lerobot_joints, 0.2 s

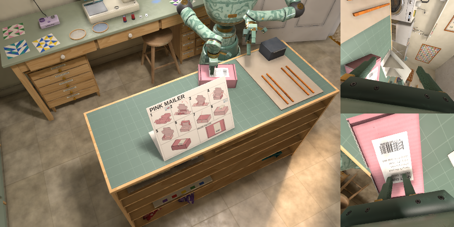R joints 83 24 -88 58 111 -96 -23, 601 -207 82, 0 1 -100, 100 -8 0, 28. L joints 64 23 -84 111 140 93 -36, 554 14 194, 94 -17 -29, 29 -5 96, 110. Torso joints 347. Base. Camera 1715 -478 1220, -59 0 -81, 6 100 -4
{"right_j1.pos": 83.1, "right_j2.pos": 24.4, "right_j3.pos": -87.6, "right_j4.pos": 57.8, "right_j5.pos": 110.9, "right_j6.pos": -96.3, "right_j7.pos": -22.5, "right_grip.pos": 25, "left_j1.pos": 64.2, "left_j2.pos": 22.6, "left_j3.pos": -84.3, "left_j4.pos": 111.4, "left_j5.pos": 140.3, "left_j6.pos": 93.4, "left_j7.pos": -35.7, "left_grip.pos": 100, "t1.pos": 347.3, "forward.pos": 0.0, "left.pos": 0.0, "turn_left.pos": 0.0}

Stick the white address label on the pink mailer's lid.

{"right_j1.pos": 82.7, "right_j2.pos": 24.1, "right_j3.pos": -87.5, "right_j4.pos": 57.0, "right_j5.pos": 111.1, "right_j6.pos": -96.2, "right_j7.pos": -23.2, "right_grip.pos": 25, "left_j1.pos": 64.5, "left_j2.pos": 22.3, "left_j3.pos": -84.1, "left_j4.pos": 111.1, "left_j5.pos": 140.9, "left_j6.pos": 93.4, "left_j7.pos": -36.0, "left_grip.pos": 100, "t1.pos": 346.9, "forward.pos": -0.1, "left.pos": 0.2, "turn_left.pos": 0.0}
